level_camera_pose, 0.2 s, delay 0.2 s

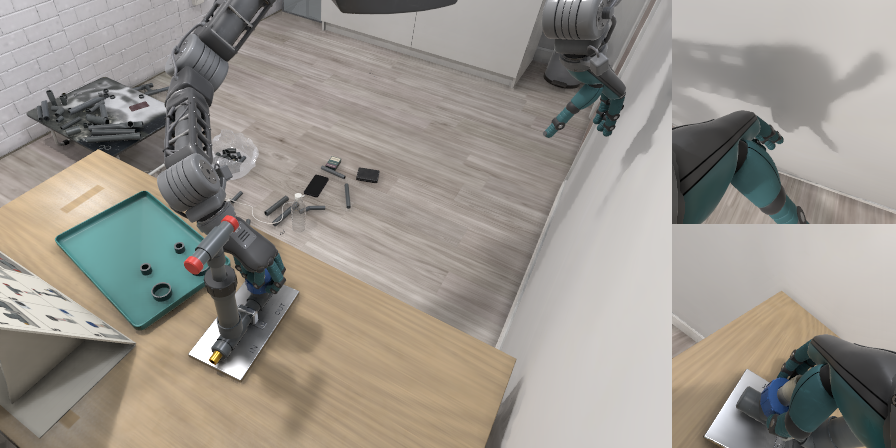R -111 686 529, -1 100 0, 89 0 -45, 40, tips 15 19 124, 24 74 125, 6 75 124, -10 41 63. L 449 450 694, -6 100 1, -97 -6 -23, 96, tips 15 12 123, 21 -106 124, 4 -106 125, -13 -107 122. Base. Camera 766, 3 71 70, 100 -5 0
R472671382499600500589500455040t500500500i500500500m500500500r500500500 L612612424494600501403494477096t500500500i500500500m500500500r500500500 B500500500

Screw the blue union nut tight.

R472672382499600500527501404025t501521496i499490499m499489498r500501495
